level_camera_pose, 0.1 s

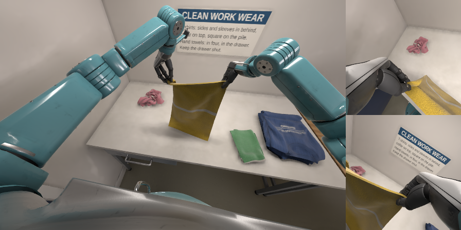R 226 304 435, -19 97 16, 18 -12 98, 0, tips 15 37 125, 21 47 125, 4 48 126. L -21 311 479, 33 93 -18, 82 -37 -44, 0, tips 16 -35 124, 22 -49 125, 5 -48 126. Base. Head 10 50. Camera 1536, 0 77 64, 100 0 0
R557576359481597516518488598000t500500500i500500500m500500500 L495578370533593482582463456000t500500500i500500500m500500500 B500500500 E500500

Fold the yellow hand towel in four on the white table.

Rt505539480i496477488m500486492 Lt505463481i496526486m500513492
